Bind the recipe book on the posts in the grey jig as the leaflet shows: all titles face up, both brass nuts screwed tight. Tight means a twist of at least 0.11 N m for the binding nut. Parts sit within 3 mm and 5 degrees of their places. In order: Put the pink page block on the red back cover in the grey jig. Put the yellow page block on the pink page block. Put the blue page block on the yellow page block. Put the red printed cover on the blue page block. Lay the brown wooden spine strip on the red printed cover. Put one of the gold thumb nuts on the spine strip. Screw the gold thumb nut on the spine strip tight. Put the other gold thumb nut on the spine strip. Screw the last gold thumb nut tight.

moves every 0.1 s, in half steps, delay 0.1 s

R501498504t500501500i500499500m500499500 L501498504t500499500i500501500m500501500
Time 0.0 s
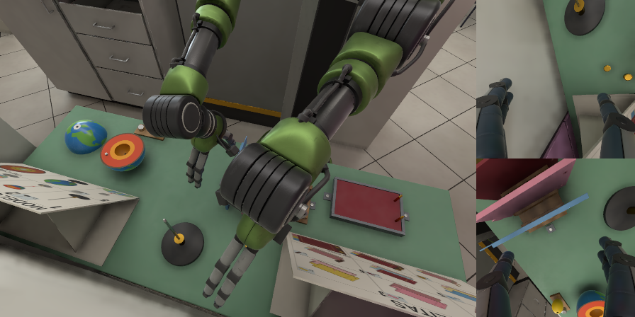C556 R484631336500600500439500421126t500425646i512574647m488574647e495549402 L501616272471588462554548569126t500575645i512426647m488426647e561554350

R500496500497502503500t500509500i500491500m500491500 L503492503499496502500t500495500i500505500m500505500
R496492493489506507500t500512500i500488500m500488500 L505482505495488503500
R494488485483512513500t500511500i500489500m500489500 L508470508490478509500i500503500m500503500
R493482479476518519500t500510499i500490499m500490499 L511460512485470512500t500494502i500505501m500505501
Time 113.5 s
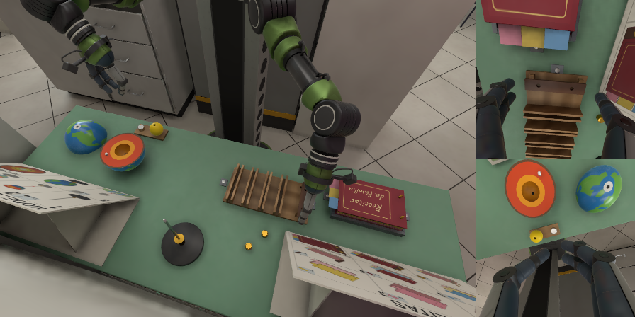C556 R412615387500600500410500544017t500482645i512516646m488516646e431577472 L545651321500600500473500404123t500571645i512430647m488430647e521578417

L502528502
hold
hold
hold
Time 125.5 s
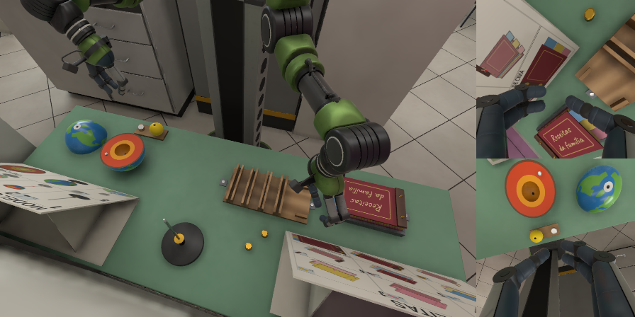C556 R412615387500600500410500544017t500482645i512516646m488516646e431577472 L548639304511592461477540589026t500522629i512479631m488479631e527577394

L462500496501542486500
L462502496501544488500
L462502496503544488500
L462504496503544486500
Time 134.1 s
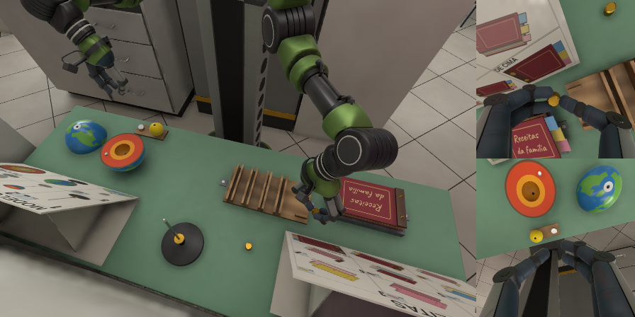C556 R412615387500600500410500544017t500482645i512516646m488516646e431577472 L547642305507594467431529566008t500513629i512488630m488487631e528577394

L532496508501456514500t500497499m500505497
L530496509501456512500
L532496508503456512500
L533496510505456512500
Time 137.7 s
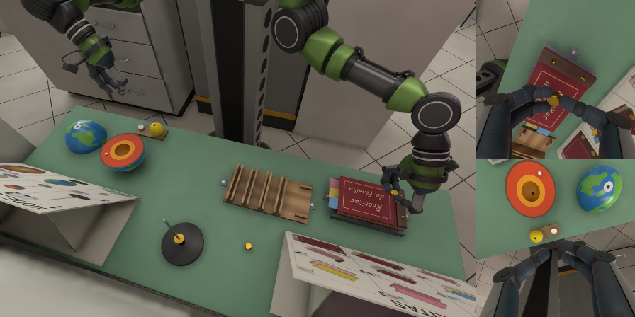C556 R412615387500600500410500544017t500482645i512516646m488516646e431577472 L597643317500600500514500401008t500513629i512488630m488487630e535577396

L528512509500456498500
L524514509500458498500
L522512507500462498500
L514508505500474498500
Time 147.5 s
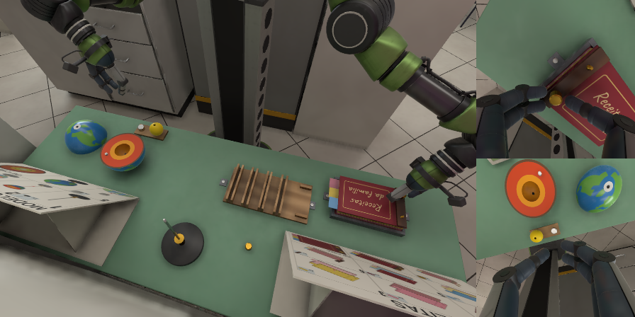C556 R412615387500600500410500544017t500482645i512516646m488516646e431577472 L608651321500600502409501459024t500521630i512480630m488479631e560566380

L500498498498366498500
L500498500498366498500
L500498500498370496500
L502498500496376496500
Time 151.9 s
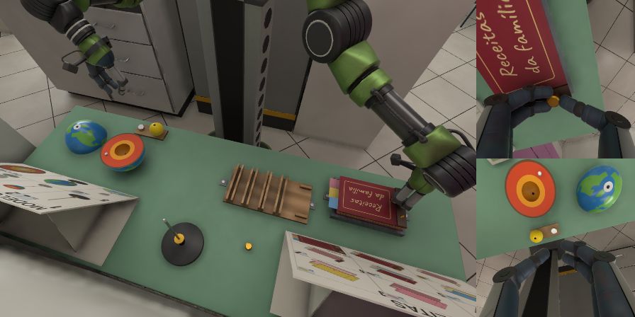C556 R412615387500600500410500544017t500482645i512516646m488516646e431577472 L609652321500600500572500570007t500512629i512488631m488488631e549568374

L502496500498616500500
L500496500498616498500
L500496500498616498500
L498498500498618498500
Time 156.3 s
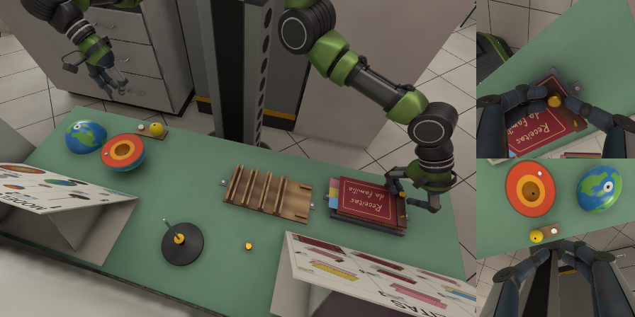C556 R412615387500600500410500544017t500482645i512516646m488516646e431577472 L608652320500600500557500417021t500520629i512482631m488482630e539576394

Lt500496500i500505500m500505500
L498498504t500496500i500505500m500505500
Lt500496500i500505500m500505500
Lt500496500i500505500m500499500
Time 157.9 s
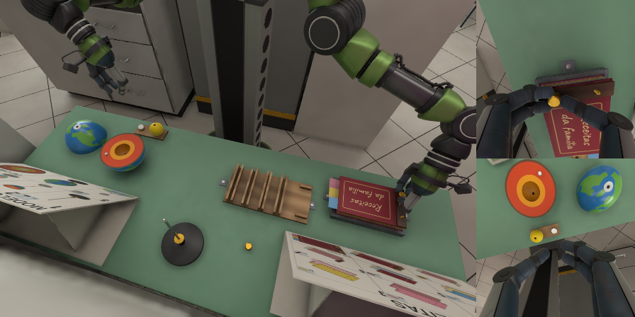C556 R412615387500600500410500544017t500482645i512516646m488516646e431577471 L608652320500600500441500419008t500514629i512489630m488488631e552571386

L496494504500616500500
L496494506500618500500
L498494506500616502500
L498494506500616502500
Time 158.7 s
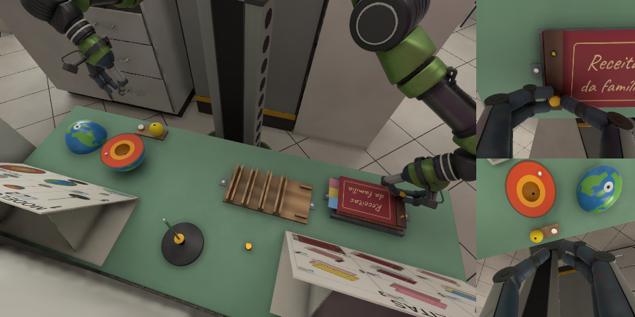C556 R412615387500600500410500544017t500482645i512516646m488516646e431577472 L608652321500600499411501546008t500514629i512489631m488488631e567557367

L500494506502616500500
L502496506500616500500
L502496506500616500500
L502496506500616500500
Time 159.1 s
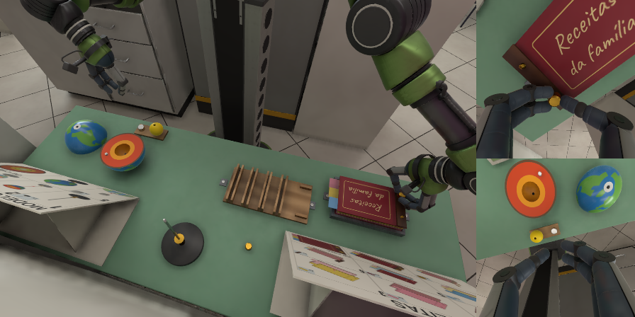C556 R412615387500600500410500544017t500482645i512516646m488516646e431577472 L608652321500600499463501593008t500514629i512488631m488488631e565555363

L502496506502616500500
L502496504502616500500
L502496504500616498500
L504496502498616498500
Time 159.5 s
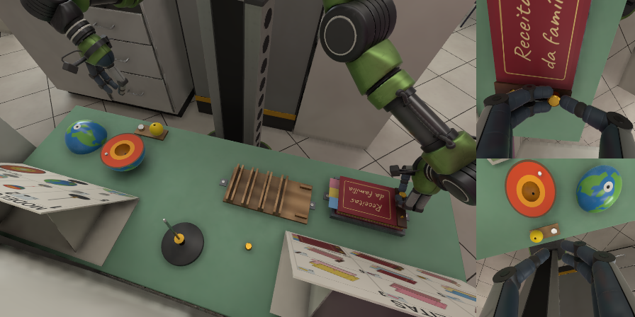C556 R412615387500600500410500544017t500482645i512516646m488516646e431577472 L608652321499600500533500594008t500514628i512488631m488487631e556563367

L504496502498618498500
L502496502500618498500t500497499i500506497m500505497
L502498502500616498500
L502498500498616498500
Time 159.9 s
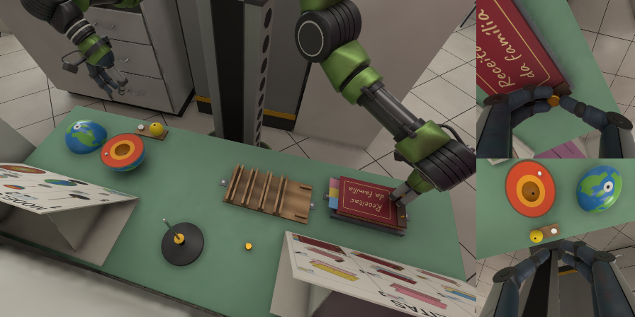C556 R412615387500600500410500544017t500482645i512516646m488516646e431577472 L608652321500600501587500550009t500513629i512488631m488487631e546570378

L502498500498616500500
L502498500496618500500
L500498500496616500500
L500496500496602498500
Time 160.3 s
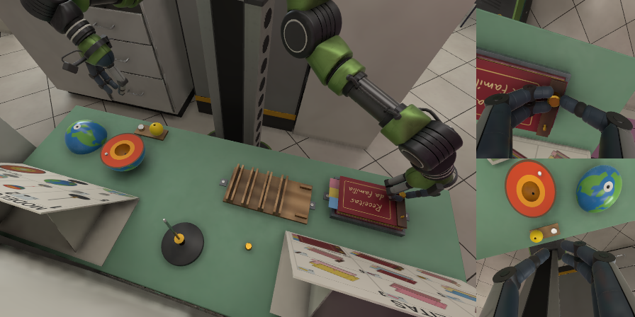C556 R412615387500600500410500544017t500482645i512516646m488516646e431577472 L608652321499600501598501481008t500514629i512489631m488488631e540574388

L500496500496578498500i500504497
L500496502496550498500t500498499i500502499m500502499
L500496502496524500500t500500499i500499500m500499500
L500494502496498500500t500502500i500498500m500498500
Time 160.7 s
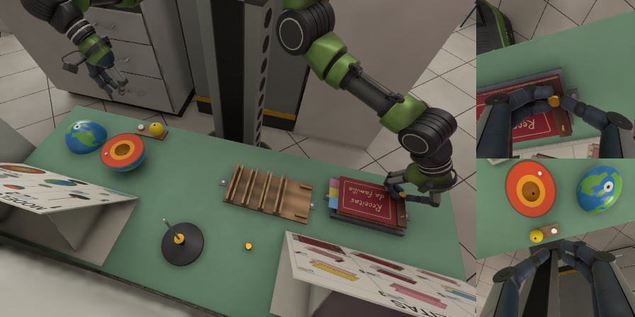C556 R412615387500600500410500544017t500482645i512516646m488516646e431577472 L608652320501600501581500442008t500514629i512489631m488487631e538576393

L500492502498474502500t500503500i500497500m500497500
L498494502498446502500t500504500i500496500m500496500
L498496502500416500500t500506500i500492500m500494499
L498498502500394500500
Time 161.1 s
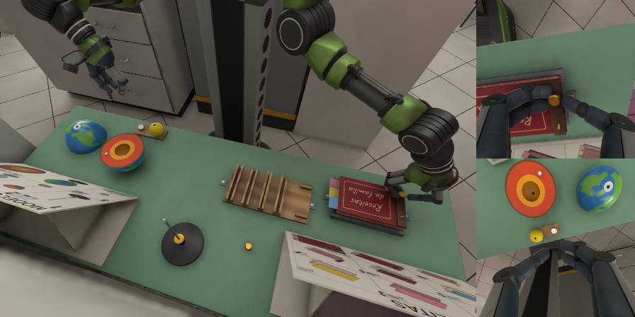C556 R412615387500600500410500544017t500482645i512516646m488516646e431577472 L609651321500600500590500456016t500517629i512485631m488484631e538576392

L500496502500380498500
L502496502500372498500
L502496502502368498500
L500496502502366500500
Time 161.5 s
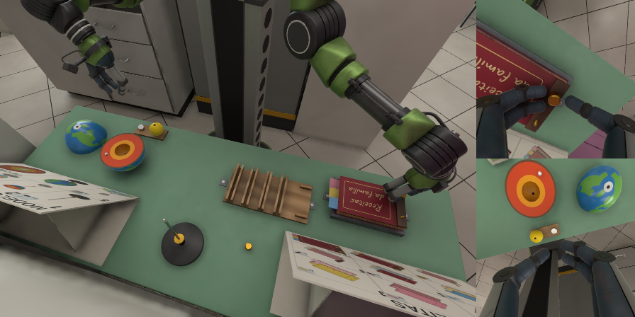C556 R412615387500600500410500544017t500482645i512516646m488516646e431577472 L608651321500600499598500517025t500521629i512479631m488480630e541574385

L498496504502366500500
L498496504502366500500
L496496504502366502500
L496496504502366502500
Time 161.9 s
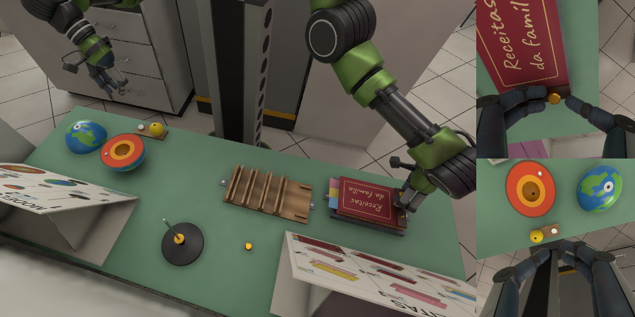C556 R412615387500600500410500544017t500482645i512516646m488516646e431577472 L609651321501600499546500589025t500522629i512479631m488479630e550567372

L496496504502368502500
L494496504500368504500
L494494504500366504500
L494496502498366504500
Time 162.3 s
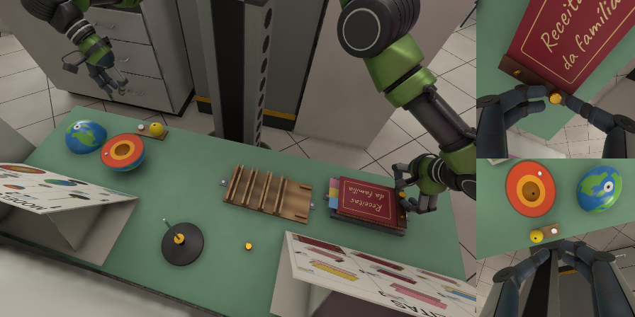C556 R412615387500600500410500544017t500482645i512516646m488516646e431577472 L608651321502600500468500595025t500522629i512479631m488479630e562558363

L496496502498366502500
L496496500498366502500
L496496500498366502500
L498496500498366502500
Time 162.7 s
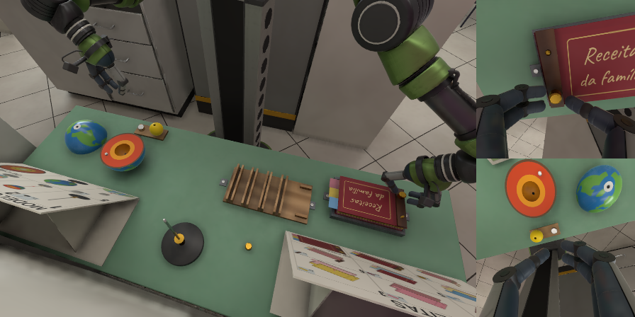C556 R412615387500600500410500544017t500482645i512516646m488516646e431577472 L608651321502600501409501541025t500522629i512479631m488479630e568556366

L496498500498366502500
L498498500496366502500
L498498500496366502500
L498498500496366500500
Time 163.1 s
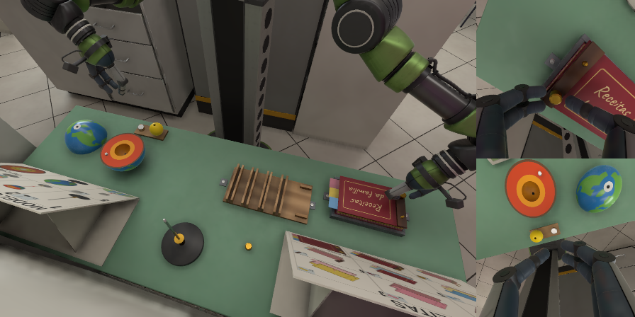C556 R412615387500600500410500544017t500482645i512516646m488516646e431577472 L608651321500600502408501462025t500522629i512479631m488479630e563563376

L498498500496366500500
L498498500496366498500
L500498500498366498500
L500500500498370498500
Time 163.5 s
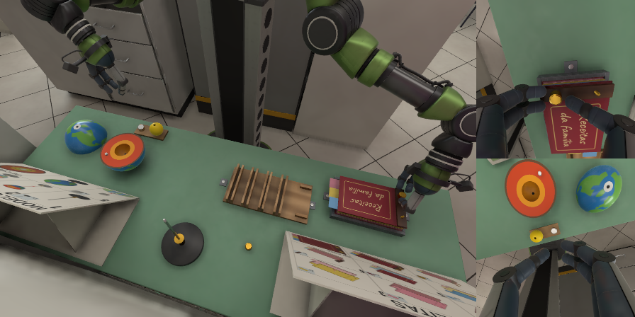C556 R412615387500600500410500544017t500482645i512516646m488516646e431577471 L608651321499600502455501411025t500522629i512479631m488479630e551572387

L502500500498374498500
L502500500498384496500
L502500498498406496500
L500500498496432496500t500496500i500505499m500504500
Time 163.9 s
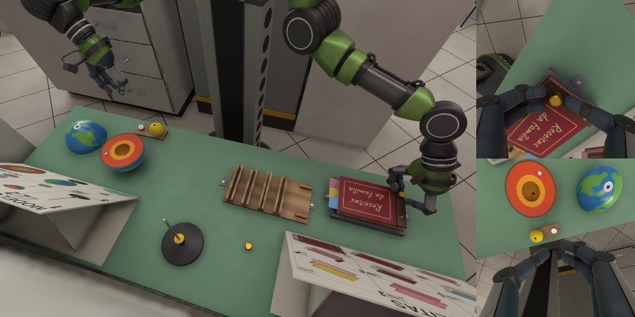C556 R412615387500600500410500544017t500482645i512516646m488516646e431577472 L608651321499600501537502407025t500522629i512479631m488479630e541575393

L500500500498460496500
Lt500496501i500505500m500505501
Lt500496500i500505500m500505500
L500498502500498500500t500495500i500505500m500505500
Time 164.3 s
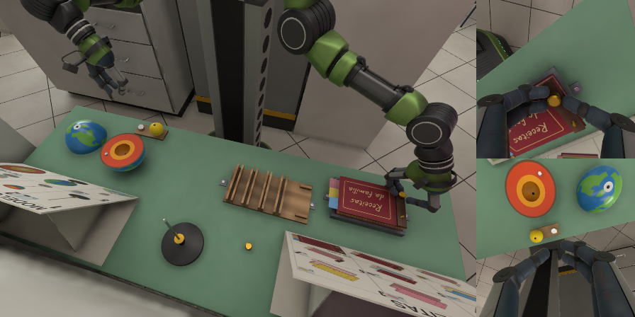C556 R412615387500600500410500544017t500482645i512516646m488516646e431577472 L608652320500600500558500419017t500518629i512484630m488483631e539576394

Lt500495500i500505500m500505500
Lt500495500i500505500m500505500
Lt500499500i500501500m500501500
L498498502500502500500t500498498i500502499m500502498
L498500502500516500500t500496496i500503497m500503497
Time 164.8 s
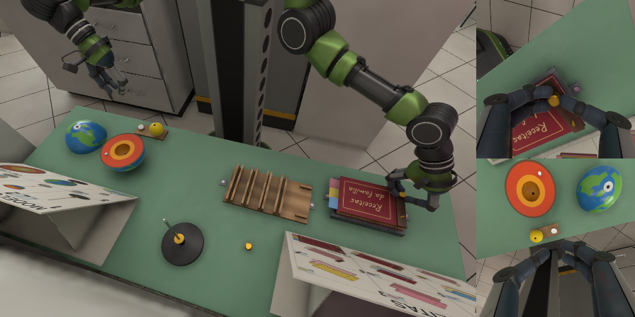C556 R412615387500600500410500544017t500482645i512516646m488516646e431577472 L608652320500600500559500419010t500514630i512488631m488487632e539576394

L498498502500536500500t500494496i500504497m500505497
L498498502498566500500m500504498
L498496500498592500500
L498496500498610500500
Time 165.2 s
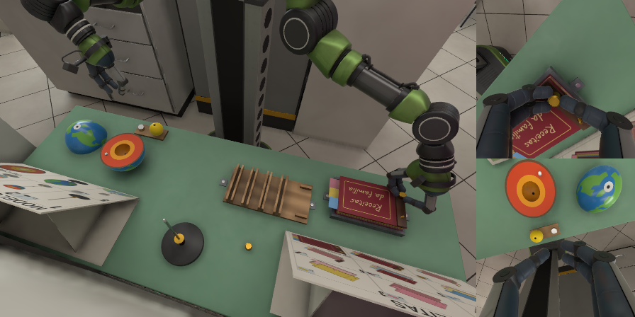C556 R412615387500600500410500544017t500482645i512516646m488516646e431577471 L608652320500600501542501409009t500514629i512488630m488488630e540576393

L498496500498616500500
L498496502498618500500
L498496502498618502500
L498496502498616502500
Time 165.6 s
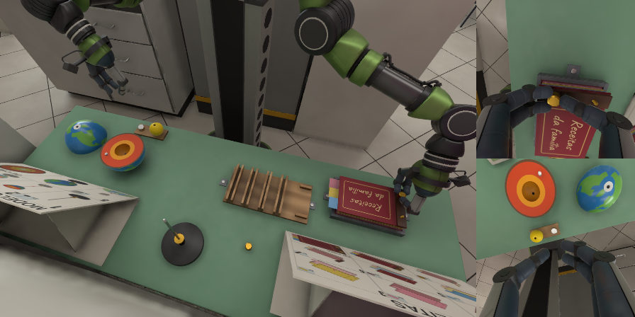C556 R412615387500600500410500544017t500482645i512516646m488516646e431577471 L608652320501600501467501406009t500514629i512488630m488488630e547573389

L498496502498616502500
L498494504498616502500
L498494504500616502500
L498494506500616500500
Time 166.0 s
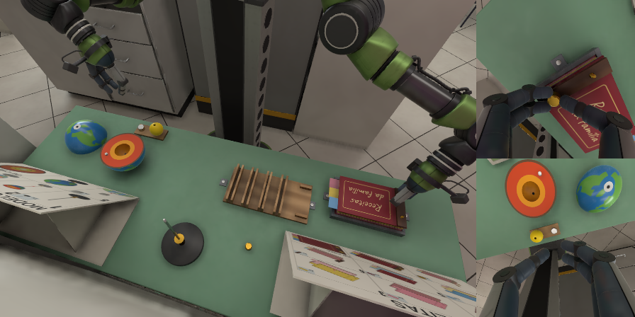C556 R412615387500600500410500544017t500482645i512516646m488516646e431577472 L608652320500600500413500450009t500514629i512488630m488487630e558567381

L498494506500618500500
L498494506500618500500
L498494506502616502500
L498494506502616500500
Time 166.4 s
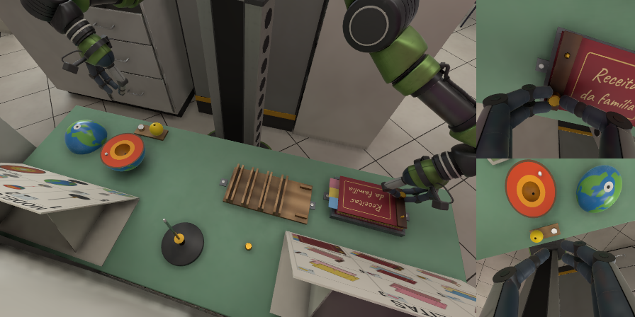C556 R412615387500600500410500544017t500482645i512516646m488516646e431577472 L608652321500600499402501519009t500513629i512487631m488487630e566559371

L500494506502616500500
L500494506500616500500
L500494506500616500500t500496498i500505497
L502496506500616500500t500495498
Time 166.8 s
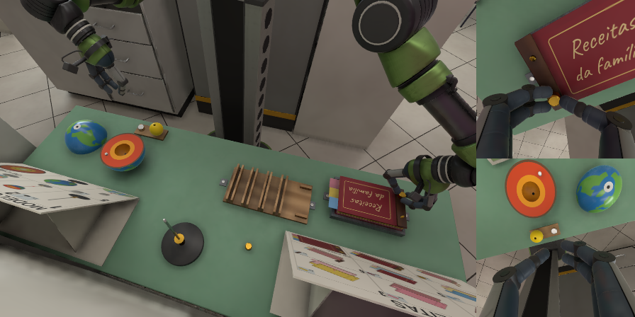C556 R412615387500600500410500544017t500482645i512516646m488516646e431577472 L608652321500600500438500579009t500513629i512487631m488487631e567554363

L502496504502616500500i500506497
L502496504502616500500
L502496504500616500500
L502496504500616498500
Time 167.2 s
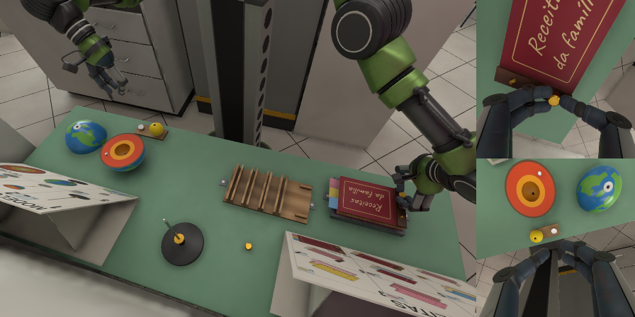C556 R412615387500600500410500544017t500482645i512516646m488516646e431577472 L608652321500600500505500600009t500513629i512487631m488487631e560559364

L502496502500616498500t500496498i500505497
L502496502500616498500i500506497
L502498502500616500500t500495498
L502498500500616500500t500496498
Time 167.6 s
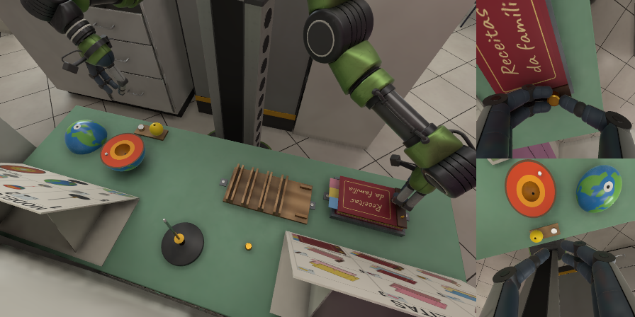C556 R412615387500600500410500544017t500482645i512516646m488516646e431577472 L608652321500600500569500572009t500513629i512487631m488487631e549568373

L502498500500616498500
L502498500498616498500i500506496
L500498500498616498500t500495497i500507496m500505497
L500498500498616500500
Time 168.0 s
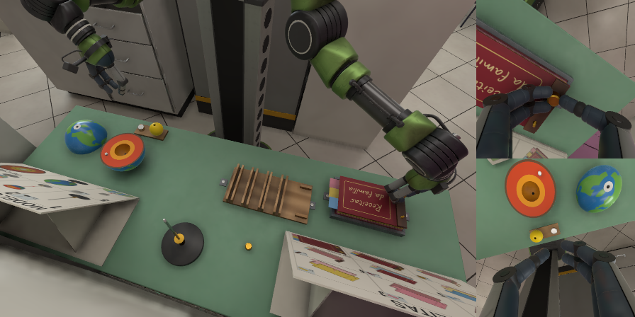C556 R412615387500600500410500544017t500482645i512516646m488516646e431577472 L609652321499600500600501509008t500513629i512487631m488487631e542573384

L500498500498614500500
L500496502498594498500
L500496502498568498500t500496498i500505497m500504498
L500496502498538498500t500499499i500502499m500501499
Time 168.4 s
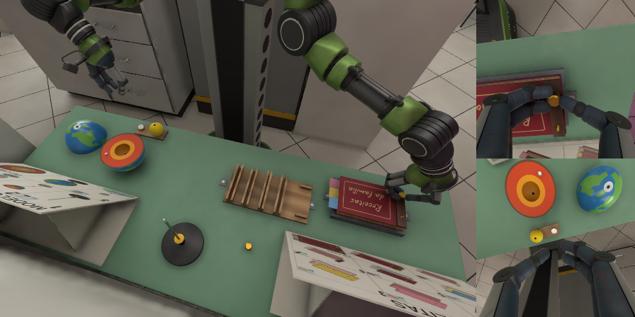C556 R412615387500600500410500544017t500482645i512516646m488516646e431577471 L609652320499600501588501453008t500513629i512487631m488487631e538576392

L498496502498514500500t500501500i500499500m500499500
L498494504498488500500t500502500i500498500m500498500
L498492504500464500500t500504500i500496500m500497500
L498494504500434502500t500505500i500496500m500496500
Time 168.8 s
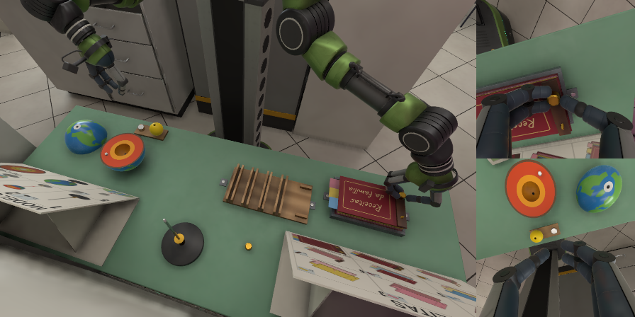C556 R412615387500600500410500544017t500482645i512516646m488516646e431577471 L609651320500600500582499443012t500515629i512486631m488485631e538576393

L498496504500408500500t500507500i500494500m500494500
L500498504500388500500t500505500
L502498504502376498500
L502498502502368498500
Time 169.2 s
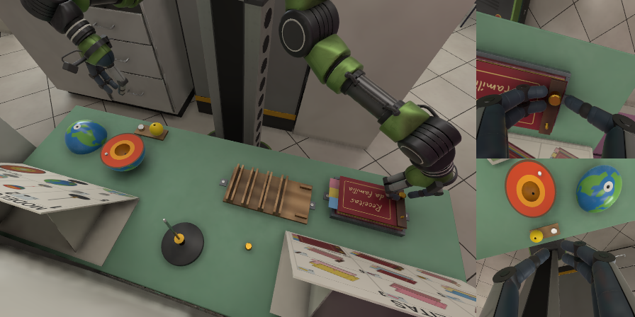C556 R412615387500600500410500544017t500482645i512516646m488516646e431577472 L608651321499600499600501496024t500521629i512480631m488480631e539575389

L500496502502366498500
L500496504502366500500
L498496504502366500500
L496496504502366502500
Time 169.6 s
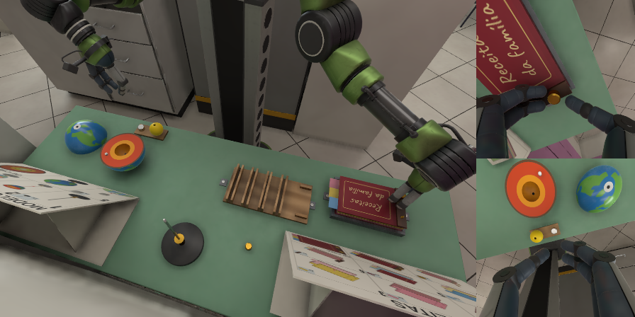C556 R412615387500600500410500544017t500482645i512516646m488516646e431577472 L609651321501600499572500570025t500522629i512479631m488479631e546570377

L496496504502368502500
L496496506502368502500
L496496504502366504500
L496494504502366504500
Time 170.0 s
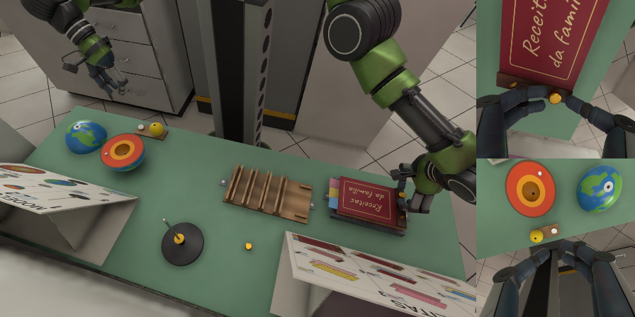C556 R412615387500600500410500544017t500482645i512516646m488516646e431577472 L608651321502600499499501600025t500522629i512479631m488479631e557561366

L496494504500366504500
L496496504500368502500
L496496502500366502500
L496496500498366502500
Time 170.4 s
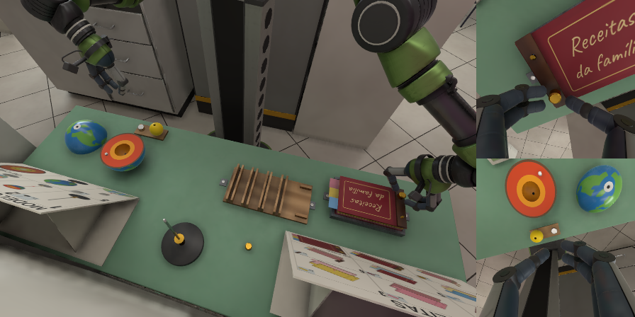C556 R412615387500600500410500544017t500482645i512516646m488516646e431577472 L608651321501600501434500575025t500522629i512479631m488479631e567555363

L496496500498366502500
L496498502498368502500
L498498500498368502500
L498498500496366500500
